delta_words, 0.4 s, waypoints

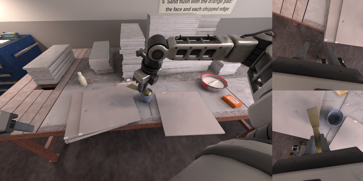R 28 323 361, -17 96 20, 75 0 66, 19. L -380 322 156, -7 94 34, 98 0 21, 55. Base. Head -27 43. Camera 1323, 0 68 73, 100 0 0

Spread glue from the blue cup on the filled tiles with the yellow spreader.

R away 1 tipaway 0 close 19 L away 1 tipaway 0 B407489631
